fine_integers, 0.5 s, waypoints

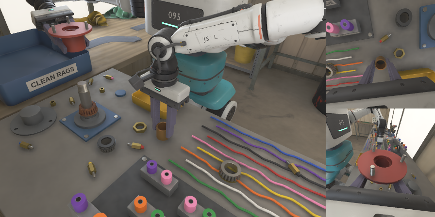R 373 -248 1031, 7 89 -45, 100 -8 -1, 71. L 374 142 881, 0 0 -100, 0 -100 0, 40. Base. Camera 740 432 1326, -62 -49 -62, -63 77 2
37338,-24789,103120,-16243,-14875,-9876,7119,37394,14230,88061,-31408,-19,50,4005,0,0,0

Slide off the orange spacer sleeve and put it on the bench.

37254,-24800,103520,-16183,-14830,-9937,6112,37388,14297,88057,-31425,-25,19,5404,-19,3,-1
